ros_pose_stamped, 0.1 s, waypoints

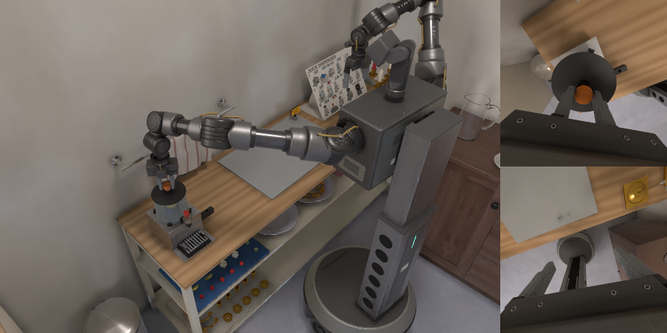R 372 -200 1175, 0 0 -100, 0 -100 0, 110. L 495 689 1005, 0 0 -100, -54 -84 0, 34. Base. Camera -619 1095 2094, 61 -44 -66, -61 -79 -4
right_pose: {position: {x: 0.3724, y: -0.2002, z: 1.1747}, orientation: {x: 1.000, y: 0.000, z: 0.000, w: 0.000}}
right_gripper: {position: 0.1100}
left_pose: {position: {x: 0.4952, y: 0.6893, z: 1.0053}, orientation: {x: -0.959, y: 0.282, z: 0.000, w: 0.001}}
left_gripper: {position: 0.0342}
base: {forward: 0.0000, left: 0.0000, turn_left: 0.000}

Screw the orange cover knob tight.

right_pose: {position: {x: 0.3720, y: -0.2007, z: 1.1745}, orientation: {x: 1.000, y: 0.000, z: 0.000, w: 0.000}}
left_pose: {position: {x: 0.4953, y: 0.6892, z: 1.0060}, orientation: {x: -0.958, y: 0.288, z: 0.000, w: 0.001}}
left_gripper: {position: 0.0404}
